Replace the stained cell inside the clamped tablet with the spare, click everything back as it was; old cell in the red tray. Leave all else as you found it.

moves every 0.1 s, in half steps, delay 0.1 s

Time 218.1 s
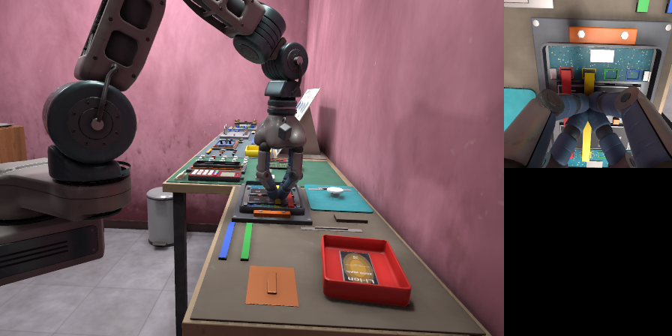C512 R516552426500600500431500572002t500490658i513500658m500511658r489500658e463452391

hold
R500502500
Rr509500495
Rt500503497i494500496m500495496r505500496
Rt500495498i502500498m500503498r497500498
Rt500490499i507500499m500509499r492500499
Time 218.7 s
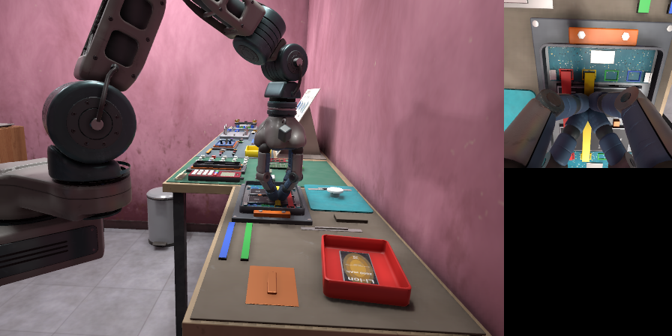C512 R516552426500600500431500572002t500490658i513500658m500511658r488500658e463452391

Ri508500500m500509500r492500500
Rt500494501r494500501
Rm500503501
hold
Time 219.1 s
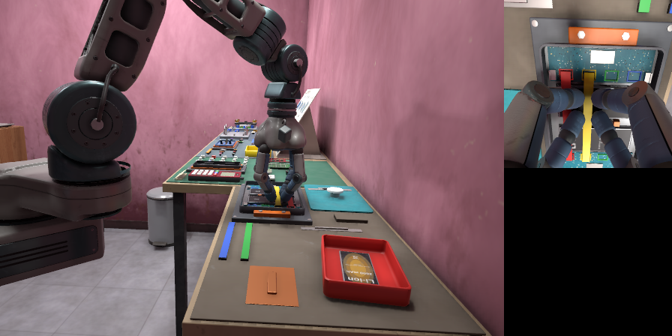C512 R516553426500600500431500572020t500481657i519500657m500520657r481500657e464452391

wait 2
R500494500
R498488501
R494488508
R486492515
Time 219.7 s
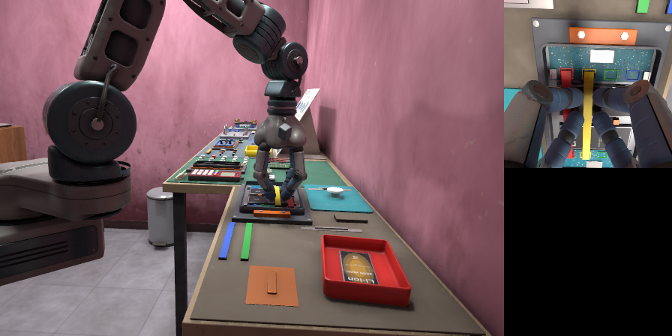C512 R516551426500600500431500572022t500480657i521500657m500521658r480500657e463452391

R483498517
R485502516
R492510509
R497514503
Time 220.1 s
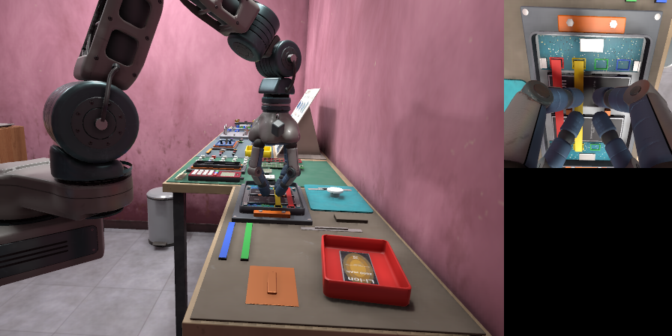C512 R513551429500600500431500572022t500480657i521500657m500521658r480500657e461451392

R500516500
R500516500
R500520500
R498522501
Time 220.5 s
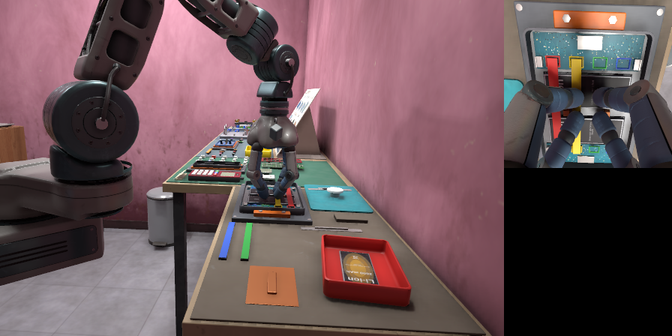C512 R513552430500600500431500572022t500480657i521500657m500521658r480500657e462452393

R498524501t500499501r498500501
hold
hold
R500498500
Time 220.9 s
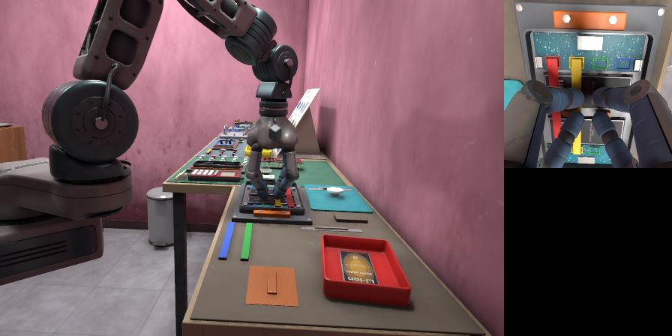C512 R513553430501600500431501572021t500480657i521500657m500521658r481500656e462452393

R497474497t500498502i500500501r497500502
R494452481
R489444457t500500499r500500501
R484464429t500501499r501500500
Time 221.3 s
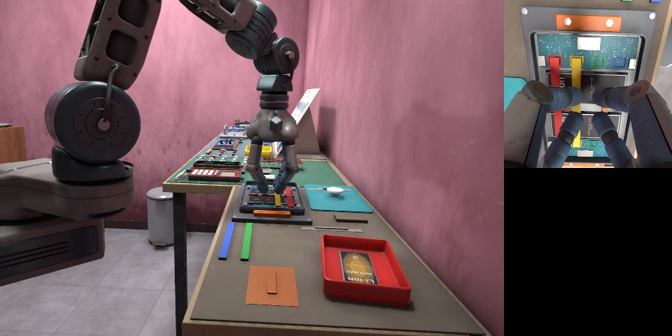C512 R512547428500600500431500572023t500478659i521500658m500521658r478500658e459451390

R478488408500502500500i500500499r501500499
R474498396r501500499
R473500392500502500500
R474500390
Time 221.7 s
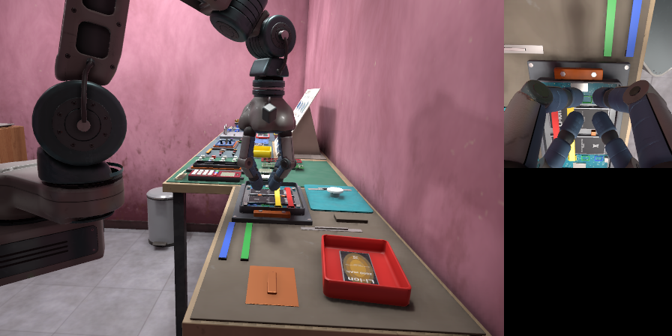C512 R508543410500600500431500573022t500479657i521500657m500521658r479500658e450448379

R475500392498502501500
R475500395498504501500
R476504402
R481516429
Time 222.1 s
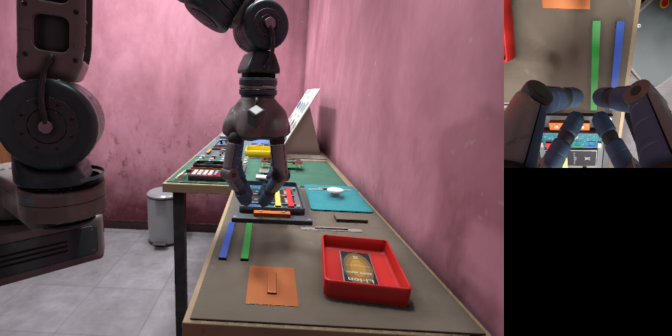C512 R503543387500600500432500574022t500479657i521500657m500521658r480500657e439447368

R490528461
R498522486
R499508496
hold
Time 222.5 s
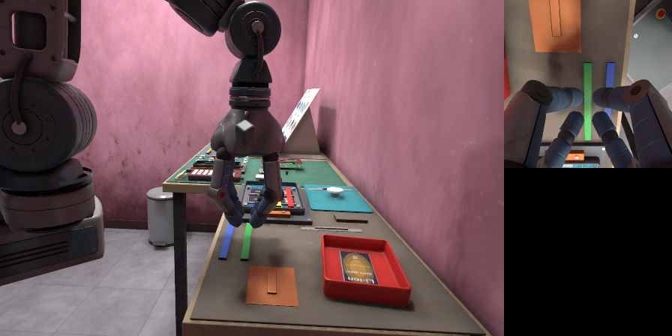C512 R500547376500600500433500574022t500479658i521500657m500521658r480500657e437447365

hold
R501520502
R500538500
R500544500
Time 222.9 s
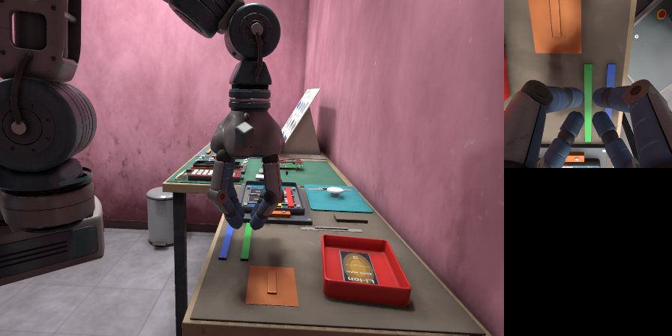C512 R500549376500600500433500574022t500479658i521500657m500521658r480500657e438447366

R498538501
R498524501
R500512500
hold
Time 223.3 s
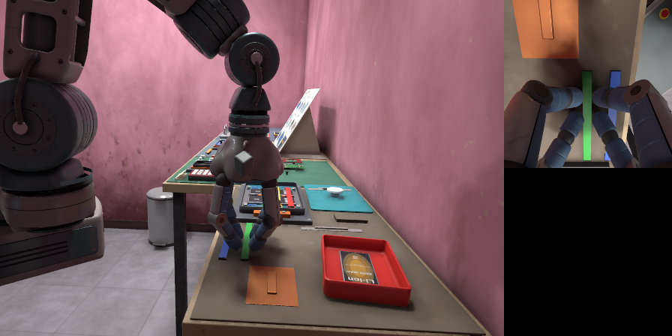C512 R500557376500600500433500574022t500479658i521500657m500521658r480500657e443448367

hold
R500500500t500505500i496500500m500495500r505500500
hold
Rt500505500i496500500m500494500r505500500
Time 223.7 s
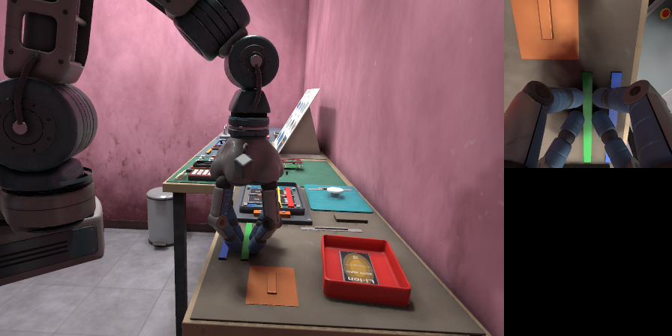C512 R500557376500600500433500574018t500482658i519500657m500519658r482500657e443448367

Rt500505500i496500500m500494500r505500500
Rt500505500i496500501m500494500r505500500
Rt500506500i496500501m500494500r505500500
Rt500506500i495500500m500493499r506500500
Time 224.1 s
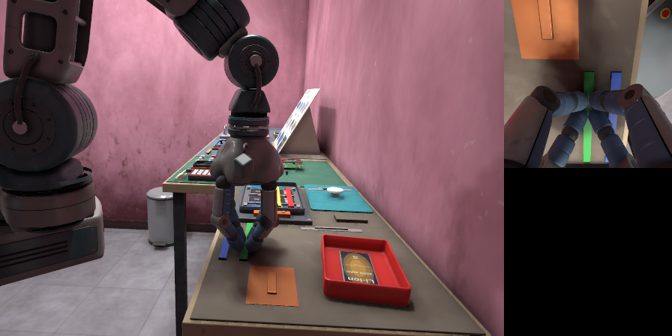C512 R500557376500600500433500574008t500487658i515500658m500514659r486500658e443448367

Rt500507499i494500499m500492498r507500499
Ri493500499r507500499
Ri493500499
Rt500506497i494500497m500492496r508500496
R500506500t500510495i489500494m500487494r513500493
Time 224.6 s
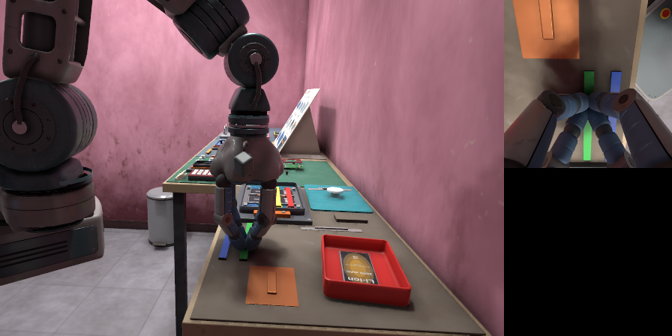C512 R500556376500600500433500574002t500490659i512500659m500511659r489500659e443448366

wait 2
R500480500e488500489
R500454503
R502436514
R507438536
